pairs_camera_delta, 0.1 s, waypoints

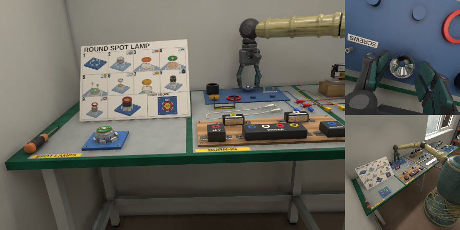R 340 -143 1218, 7 94 35, -100 4 9, 62. Base. Camera 367, -7 -93 -35

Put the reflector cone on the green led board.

position x=+0 y=+5 z=+1 rotation rx=+0.3 ry=+0.2 rz=+0.3 | base forward=+0 left=+0 turn_left=+0.0
